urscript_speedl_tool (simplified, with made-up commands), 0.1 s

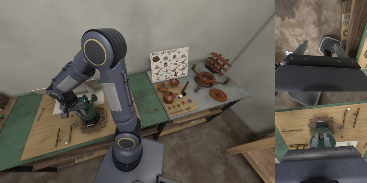R -331 555 275, 0 100 -1, -96 0 -28, 16. L -544 468 -355, 1 100 1, -3 -1 100, 92. Base. Head -76 52. Camera 793, 0 78 62, 100 0 0

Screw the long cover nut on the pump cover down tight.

right: speedl(in_tool([0.003, 0.000, -0.010, 0.02, -0.36, 0.00]), a=5)
right: rq_move(196)
left: speedl(in_tool([0.000, 0.000, 0.000, 0.00, 0.00, 0.00]), a=5)
left: rq_move(41)
set_base([0.000, 0.000, 0.00])
set_head([0.00, 0.00])
